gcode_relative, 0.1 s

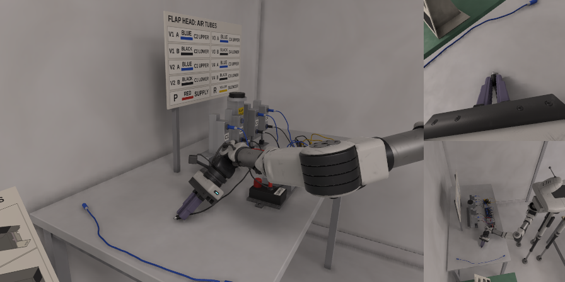R 871 175 866, 41 59 -69, 82 -57 0, 11. Base. Camera 426 776 1300, 49 -83 -28, -86 -51 1

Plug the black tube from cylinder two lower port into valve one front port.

G91 G1 X0.0 Y-0.3 Z3.0 A0.0 B0.0 C0.0 S0.0
